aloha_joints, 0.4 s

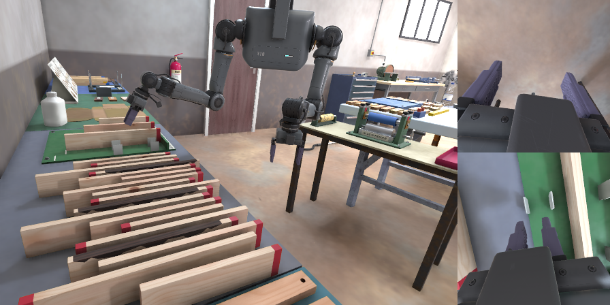R joints -2 4 48 110 15 -84 -3, 321 -642 156, 24 -40 -88, -85 -52 0, 26. L joints 11 -6 -23 91 -2 -104 26, 460 53 96, 0 0 -100, 0 -100 0, 94. Torso joints 611. Base. Camera 1475 -131 489, -93 -4 -35, -7 99 7
[0.198, -0.098, -0.407, 1.594, -0.043, -1.815, 0.459, 1.00, -0.034, 0.072, 0.837, 1.922, 0.258, -1.469, -0.058, 0.28, 0.611, 0.000, 0.000, 0.000]

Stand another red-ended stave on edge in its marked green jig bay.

[0.198, -0.098, -0.406, 1.595, -0.043, -1.815, 0.459, 1.00, -0.001, 0.243, 0.513, 1.794, 0.374, -1.480, 0.163, 0.28, 0.611, 0.000, 0.000, 0.000]
